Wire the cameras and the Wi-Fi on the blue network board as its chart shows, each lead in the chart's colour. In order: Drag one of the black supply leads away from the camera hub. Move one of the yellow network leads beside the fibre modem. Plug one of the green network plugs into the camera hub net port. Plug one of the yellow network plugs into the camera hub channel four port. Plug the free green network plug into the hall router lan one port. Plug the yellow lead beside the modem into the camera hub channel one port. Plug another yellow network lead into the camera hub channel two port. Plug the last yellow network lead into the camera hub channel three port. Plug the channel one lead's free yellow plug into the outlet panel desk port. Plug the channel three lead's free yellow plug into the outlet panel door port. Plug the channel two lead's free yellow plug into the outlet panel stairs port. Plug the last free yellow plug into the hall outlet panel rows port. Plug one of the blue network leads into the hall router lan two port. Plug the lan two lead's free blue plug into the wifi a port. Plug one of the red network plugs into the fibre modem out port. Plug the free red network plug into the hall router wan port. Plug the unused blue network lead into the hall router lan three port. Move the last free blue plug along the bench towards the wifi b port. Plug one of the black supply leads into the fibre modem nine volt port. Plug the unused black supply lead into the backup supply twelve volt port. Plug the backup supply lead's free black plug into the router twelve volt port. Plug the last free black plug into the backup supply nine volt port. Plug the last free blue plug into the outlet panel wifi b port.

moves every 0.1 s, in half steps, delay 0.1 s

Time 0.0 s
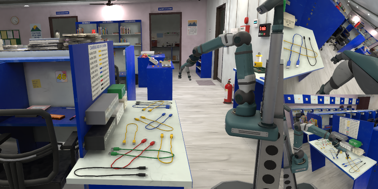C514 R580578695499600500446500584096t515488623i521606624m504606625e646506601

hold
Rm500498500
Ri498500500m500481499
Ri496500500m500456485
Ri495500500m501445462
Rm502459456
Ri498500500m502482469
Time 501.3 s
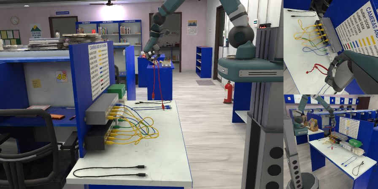C514 R514534598538587531413545480000t518538607i520552608m507545563e582426554

R420532556498466482500
R425530551498470484500
R433526544496476486500
R457516529497486490500
R483508512
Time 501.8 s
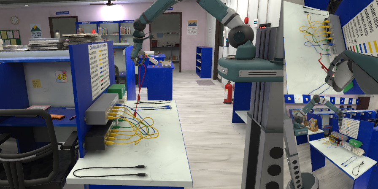C514 R497541611542582538428556459000t518538607i520552608m507545563e563442565

hold
hold
hold
R498500500
hold
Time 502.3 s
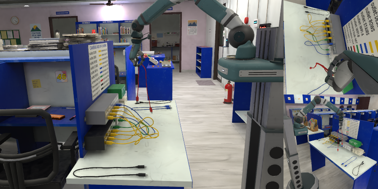C514 R496541611542582538428556459000t518538607i520552608m507545563e562443566

R494500503500498500500
R474510517497492494500
R452520534495486491500
R443526543495484489500
R453526542495486489500
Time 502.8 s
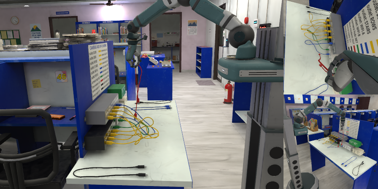C514 R490543615543581539433558453000t518538607i520552608m507545563e557450569

R482528538495492493500
R511532539498498496500
R537534540500506498500
R555536538500510500500
R563536537500512500500
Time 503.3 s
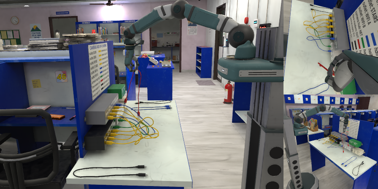C514 R492552627547580537437560451000t518538607i520552608m507545563e553464577

R564536535500512500500
R562538535500512500500
R560542535500512500500
R556546534500512500500
R554552532500512500500
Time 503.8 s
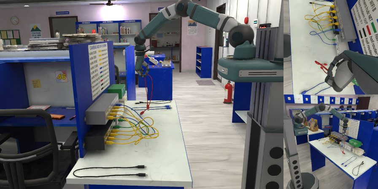C514 R507562635551580532433560457000t518538607i520552608m507545563e558462582

R552556530500512500500
R550558528500510500500
R548558529500510502500
R549560526500510500500
R547560527500510500500
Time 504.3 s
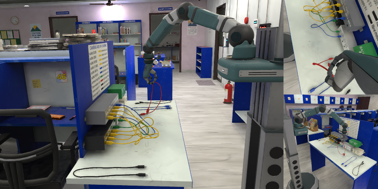C514 R520577642554580527429560464000t518538607i520552608m507545563e561466589

R545562527500510500500
R543564527502510502500
R543564525502510502500
R543564525500510500500
R541566523500510500500
